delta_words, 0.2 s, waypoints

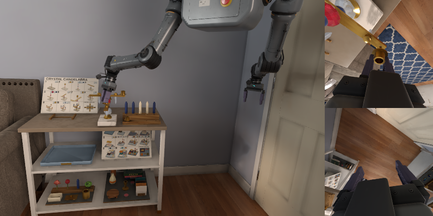R 619 276 1398, 0 100 0, 77 0 -64, 94. L -349 296 1312, -24 95 -19, 63 0 -77, 30. Base. Camera 1225, 1 24 97, 100 -5 0

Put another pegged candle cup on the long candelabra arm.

R left 1 up 1 L down 8 near 2 cw 1 close 13 B500500500
